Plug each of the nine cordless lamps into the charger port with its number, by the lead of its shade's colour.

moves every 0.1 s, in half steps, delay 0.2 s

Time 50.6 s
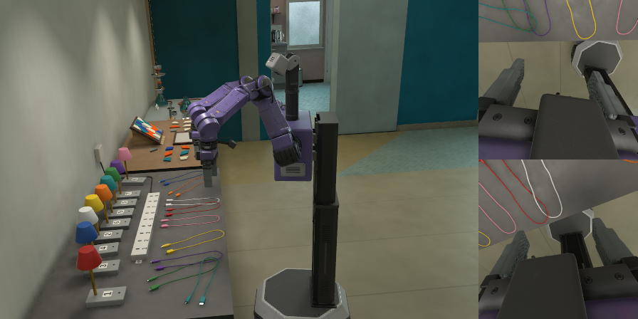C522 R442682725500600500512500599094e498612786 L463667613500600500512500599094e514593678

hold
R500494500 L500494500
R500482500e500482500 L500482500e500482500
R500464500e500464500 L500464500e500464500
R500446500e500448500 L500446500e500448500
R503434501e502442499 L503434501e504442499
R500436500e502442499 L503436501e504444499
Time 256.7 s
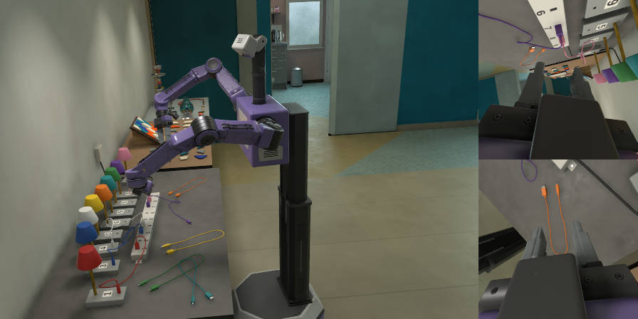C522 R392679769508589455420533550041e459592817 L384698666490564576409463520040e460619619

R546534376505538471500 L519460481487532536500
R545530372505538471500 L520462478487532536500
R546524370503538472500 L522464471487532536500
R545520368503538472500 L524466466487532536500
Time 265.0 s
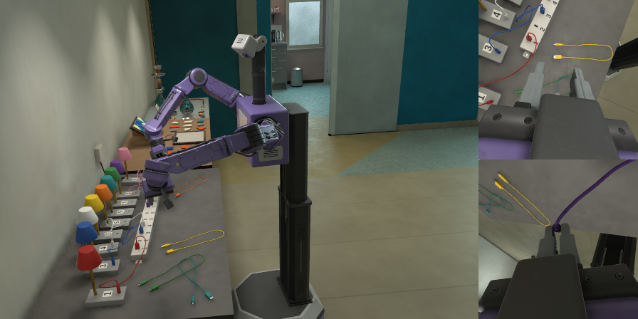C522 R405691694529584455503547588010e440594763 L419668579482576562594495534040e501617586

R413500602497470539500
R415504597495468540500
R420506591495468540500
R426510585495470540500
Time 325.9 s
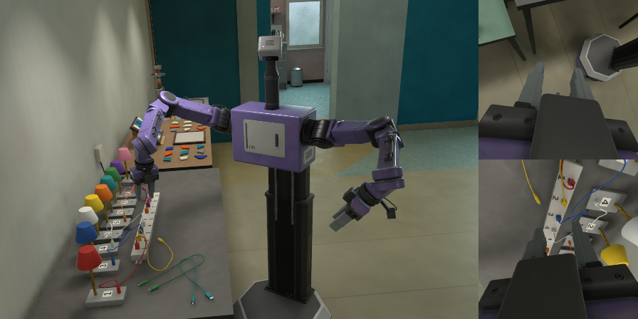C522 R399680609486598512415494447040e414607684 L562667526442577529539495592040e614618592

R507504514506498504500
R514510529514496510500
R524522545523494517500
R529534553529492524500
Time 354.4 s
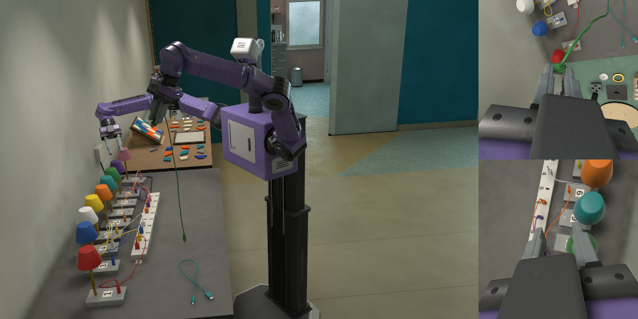C522 R346668707530577443409505458040e410619761 L425596576460592505582538458016e523579582

hold
hold
hold
hold
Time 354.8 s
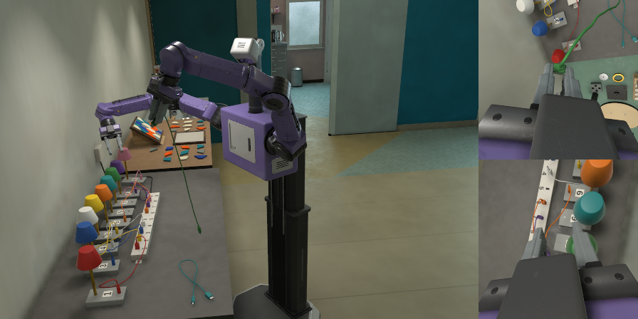C522 R346668707530577443409505458040e410619761 L425596576460592505582538458016e523579582

hold
hold
hold
hold
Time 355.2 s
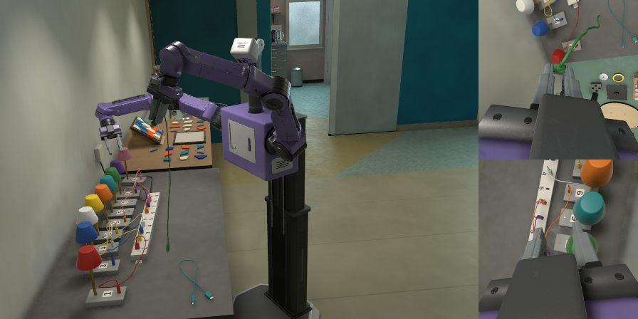C522 R346668707530577443409505458040e410619761 L425596576460592505582538458016e523579582

hold
hold
hold
hold
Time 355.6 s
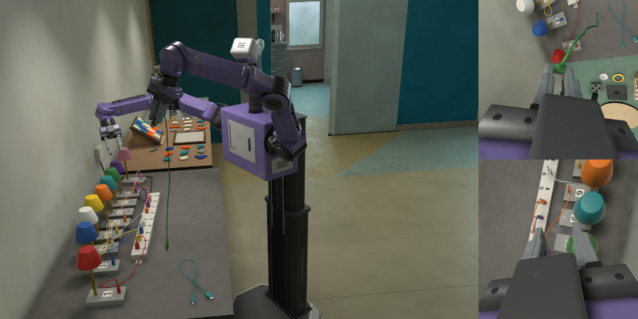C522 R346668707530577443409505458040e410619761 L425596576460592505582538458016e523579582

hold
hold
hold
hold
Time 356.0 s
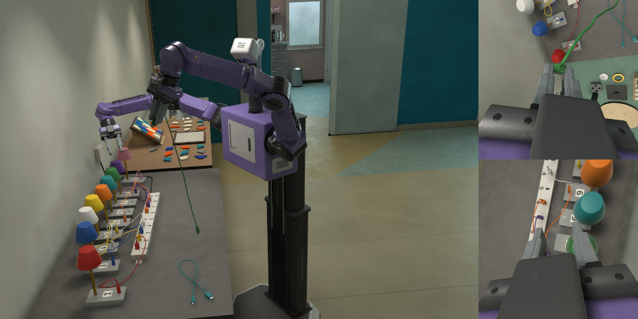C522 R346668707530577443409505458040e410619761 L425596576460592505582538458016e523579582

hold
hold
hold
hold
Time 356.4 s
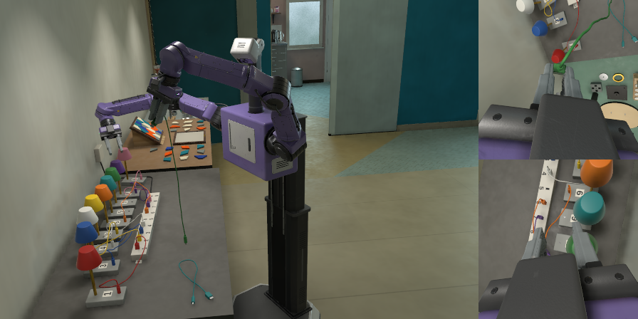C522 R346668707530577443409505458040e410619761 L425596576460592505582538458016e523579582

hold
hold
hold
hold
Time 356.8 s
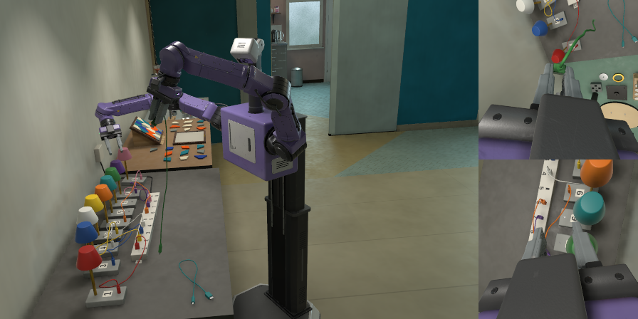C522 R346668707530577443409505458040e410619761 L425596576460592505582538458016e523579582

hold
hold
hold
hold
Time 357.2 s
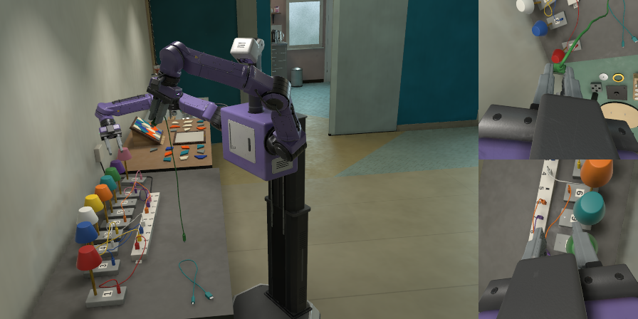C522 R346668707530577443409505458040e410619761 L425596576460592505582538458016e523579582

hold
hold
hold
hold
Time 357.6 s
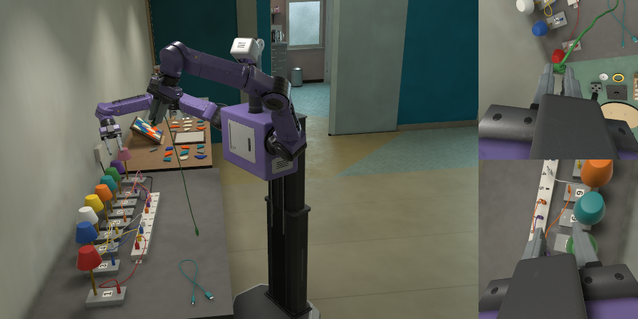C522 R346668707530577443409505458040e410619761 L425596576460592505582538458016e523579582

hold
hold
hold
hold
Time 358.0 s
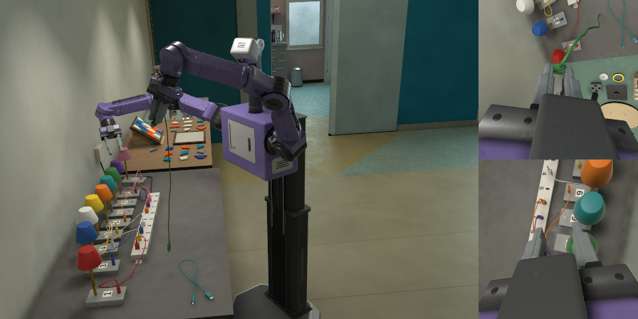C522 R346668707530577443409505458040e410619761 L425596576460592505582538458016e523579582

hold
hold
hold
hold
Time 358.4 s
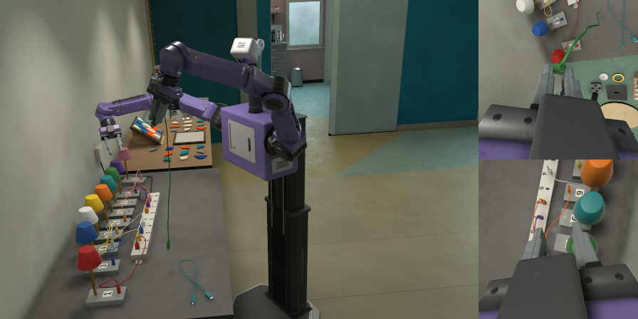C522 R346668707530577443409505458040e410619761 L425596576460592505582538458016e523579582

hold
hold
hold
hold
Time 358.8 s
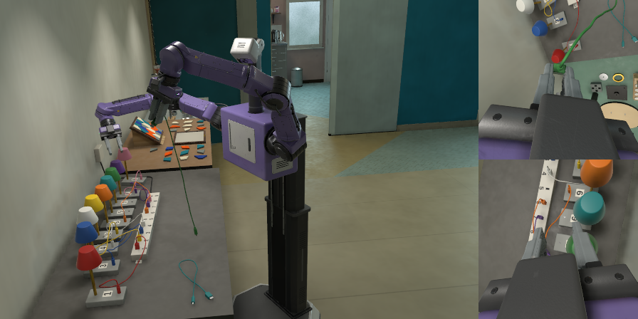C522 R346668707530577443409505458040e410619761 L425596576460592505582538458016e523579582

hold
hold
hold
hold
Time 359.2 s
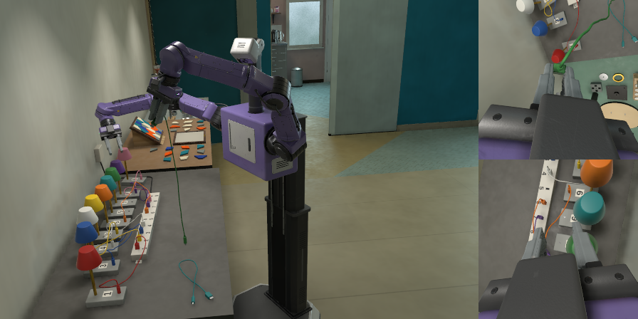C522 R346668707530577443409505458040e410619761 L425596576460592505582538458016e523579582

hold
hold
hold
hold
